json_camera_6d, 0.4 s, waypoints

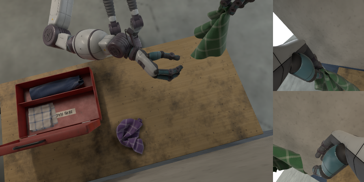R 165 -114 839, 99 -10 11, 13 94 -31, 26, tips 22 35 154, 30 81 155, 6 81 154. L 275 -244 588, 22 39 89, -82 -42 39, 0, tips 21 -47 154, 30 -64 155, 5 -61 154. Base. Camera 2020, -4 -29 -96
{"right": {"position": [0.165, -0.114, 0.839], "rotation": [0.078, -0.319, -0.945, 0.129, 0.943, -0.308], "gripper": 0.026, "thumb": [0.022, 0.035, 0.154], "index": [0.030, 0.081, 0.155], "middle": [0.006, 0.081, 0.154]}, "left": {"position": [0.275, -0.244, 0.588], "rotation": [-0.527, 0.819, -0.226, -0.820, -0.421, 0.387], "gripper": 0.000, "thumb": [0.021, -0.047, 0.154], "index": [0.030, -0.064, 0.155], "middle": [0.005, -0.061, 0.154]}, "base": [0.000, 0.000, 0.000]}

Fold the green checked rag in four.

{"right": {"position": [0.180, -0.110, 0.850], "rotation": [-0.053, -0.304, -0.951, 0.097, 0.946, -0.308], "gripper": 0.025, "thumb": [0.022, 0.035, 0.154], "index": [0.030, 0.081, 0.155], "middle": [0.006, 0.081, 0.154]}, "left": {"position": [0.283, -0.243, 0.597], "rotation": [-0.452, 0.859, -0.241, -0.862, -0.350, 0.367], "gripper": 0.000, "thumb": [0.026, -0.084, 0.138], "index": [0.028, -0.040, 0.145], "middle": [0.006, -0.052, 0.149]}, "base": [0.001, 0.000, -0.001]}
